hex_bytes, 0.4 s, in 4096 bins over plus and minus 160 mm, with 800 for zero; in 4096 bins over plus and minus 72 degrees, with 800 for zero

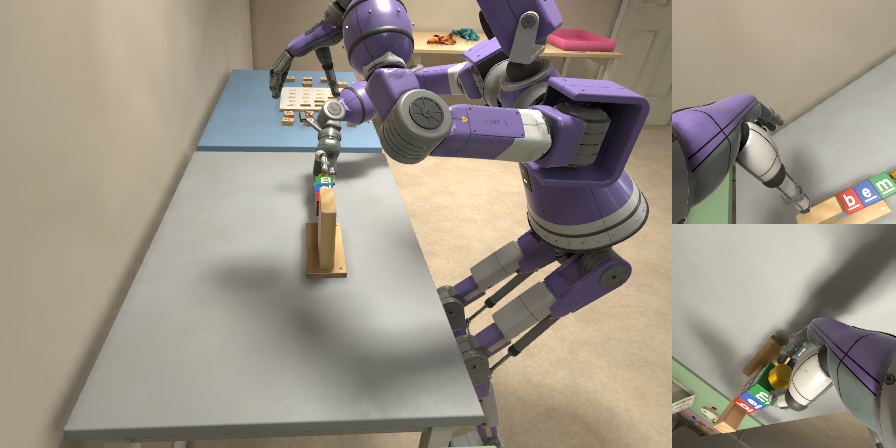R -12 544 1076, 7 0 -100, -13 99 -1, 38, tips 15 21 124, 24 73 125, 6 73 125, -10 40 66. L -49 274 930, 0 100 0, 100 0 6, 96, tips 15 12 123, 21 -106 124, 4 -106 125, -13 -107 122. Base. Camera 655, 2 53 85, 100 -4 0

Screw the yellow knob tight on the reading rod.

7F07F38118137FF36DA577FF8288007FE7DA8018007D9800800800800800800800800800800000800800800800800800800800800800800800800800800
